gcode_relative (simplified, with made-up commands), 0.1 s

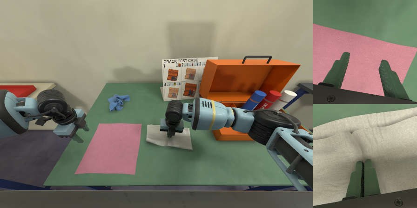R 448 -74 14, 1 1 -100, -8 -100 -1, 2. L 399 344 104, 0 0 -100, 100 -1 0, 49. Base. Head 0 44. Camera 148 0 549, 72 0 -70, 0 -100 0

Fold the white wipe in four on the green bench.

T1 G91 G1 X0.0 Y1.0 Z0.0 A0.0 B0.0 C0.0 S11.8
